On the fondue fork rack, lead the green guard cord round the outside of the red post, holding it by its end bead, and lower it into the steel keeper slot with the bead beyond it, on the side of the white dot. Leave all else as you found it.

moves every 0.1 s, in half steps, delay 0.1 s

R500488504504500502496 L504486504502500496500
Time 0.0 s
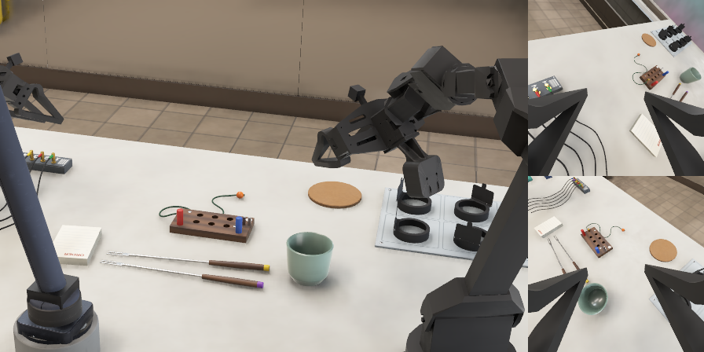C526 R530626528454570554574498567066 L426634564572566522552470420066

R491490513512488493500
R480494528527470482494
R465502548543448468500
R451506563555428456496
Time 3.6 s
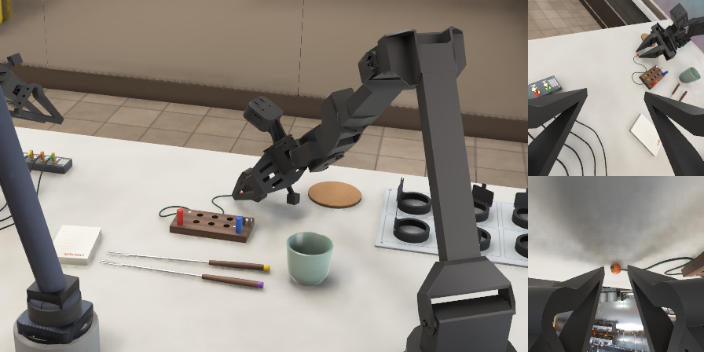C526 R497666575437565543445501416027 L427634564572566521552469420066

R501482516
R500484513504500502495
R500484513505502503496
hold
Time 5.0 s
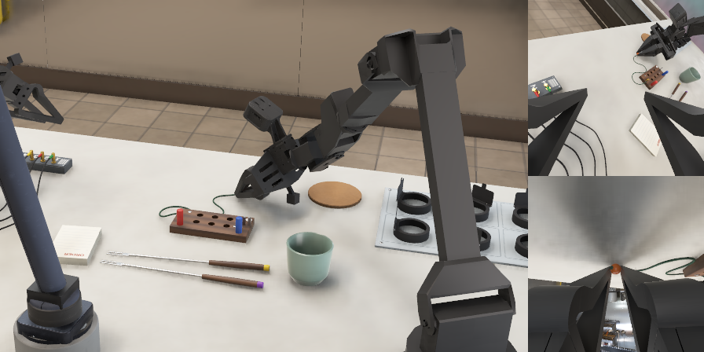C526 R497666575437565542445500417010 L427634564572566521552469420066

R445440522511492501500
R443448521511490501500
R454460517
hold
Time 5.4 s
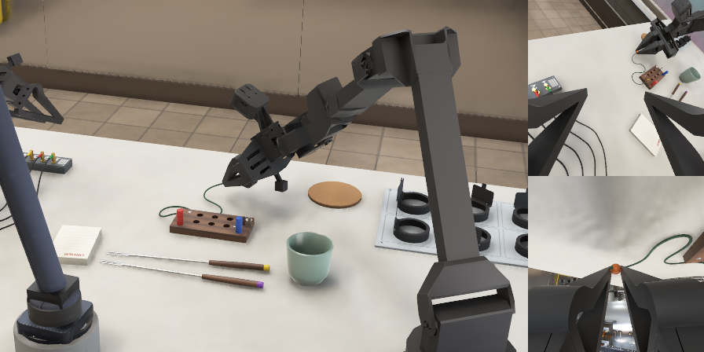C526 R490661577436565541448502415010 L427634564572566521552469420066

hold
R490478511
hold
R481478515505496503500
R464476523506490501500
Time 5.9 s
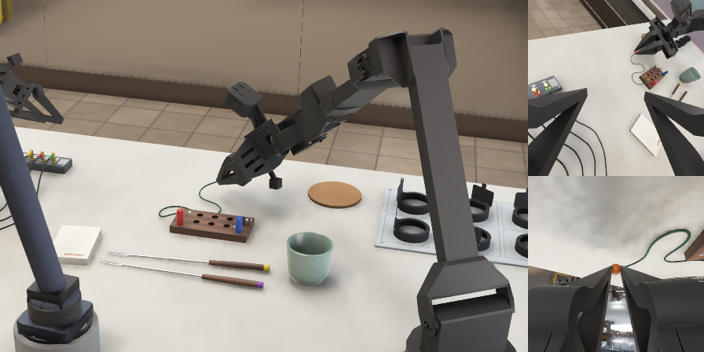C526 R489661577436565541449503414010 L427634564572566521552469420066

R433474532509482500500
R396470538512470499500
R364470527513462497500
R342472504515456496500
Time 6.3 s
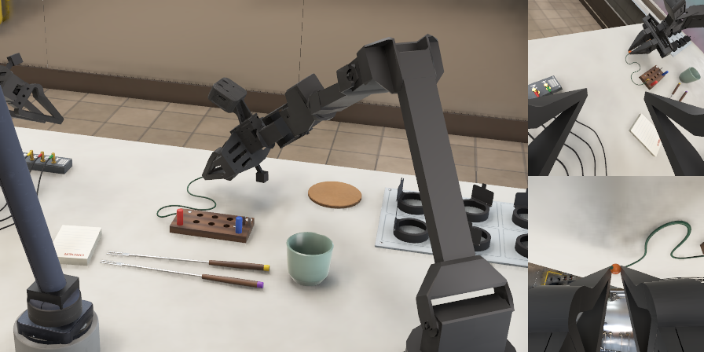C526 R478660582432565534459505409010 L427634564572566521552469420066

R336474471516454495500
R339474438519454494500
R355468406519456494500
R379456380520456496500
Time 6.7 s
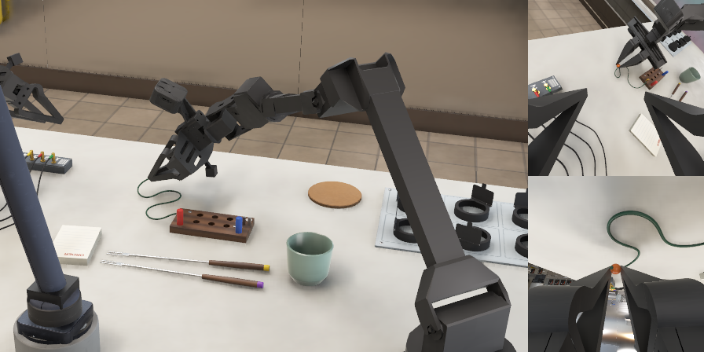C526 R457661576429566523480512403010 L427634564572566521552469420066

R416452363520454496500
R462450352521452495500
R509446360521454495500
R555456371519456494500
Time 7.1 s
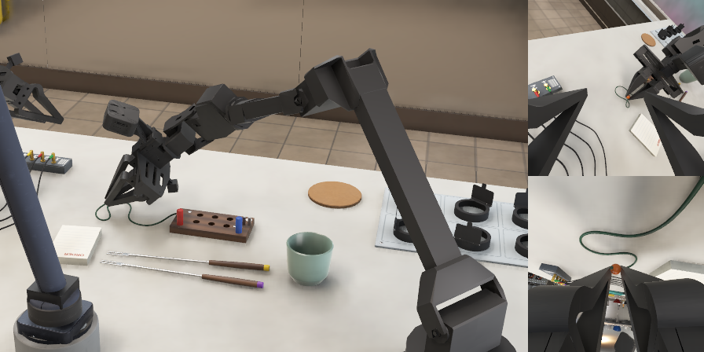C526 R445661553428569509507520402010 L427634564572566521552469420066

R588464389517460493500
R608466408515466496500
R623468436514470498500
R634472463514470498500
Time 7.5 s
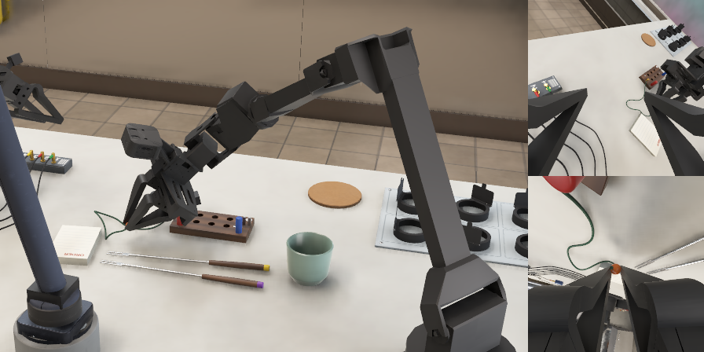C526 R460661533432574496534527410010 L427634564572566521552469420066

R630476499516464499500
R612480535519454498500
R591478565521444497500
R571474586521436497500
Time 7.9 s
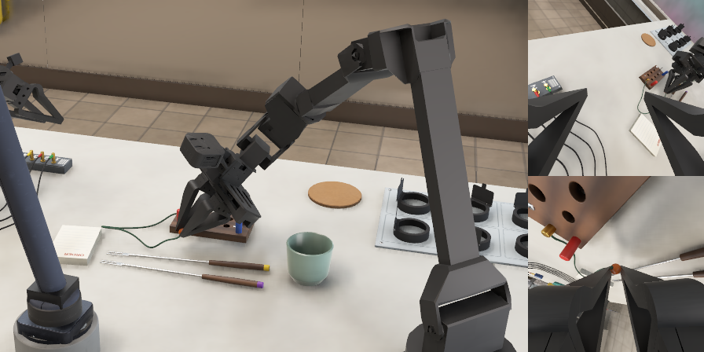C526 R479660534436576486555532423010 L427634564572566521552469420066

R561476593520432496500
R563474589514434494500
R568474574512438493500
R575474552511444492500
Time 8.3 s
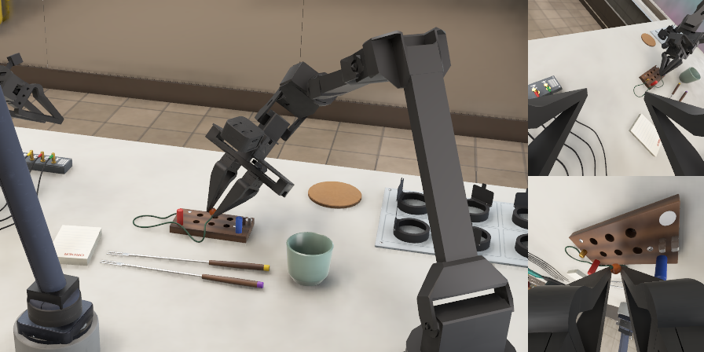C526 R488659545445579472577535447010 L427634564572566521552469420066

R574474530510452494500
R568470511509464495500
R552470503508476497500
hold
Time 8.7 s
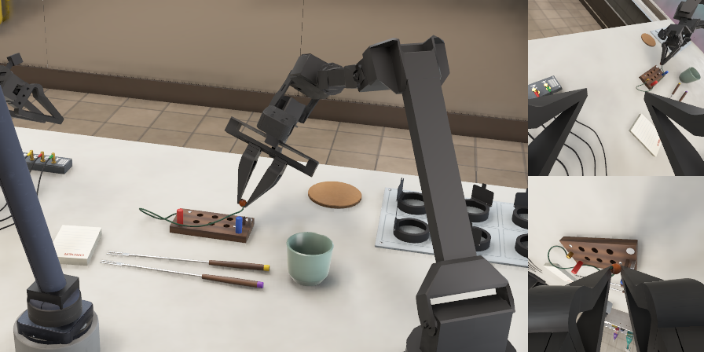C526 R499658549457582461590532469010 L427634564572566521552469420066

hold
R504470506
R501470507507498504500
hold
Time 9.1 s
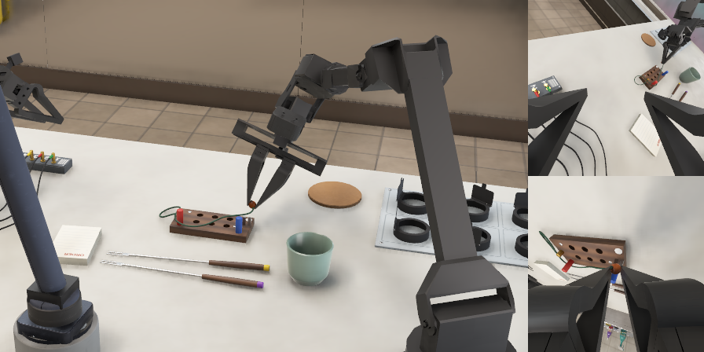C526 R502658548460582460591531473010 L427634564572566521552469420066

hold
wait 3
R496470503512498493500
R493470496518498482500
R488468492526496470500
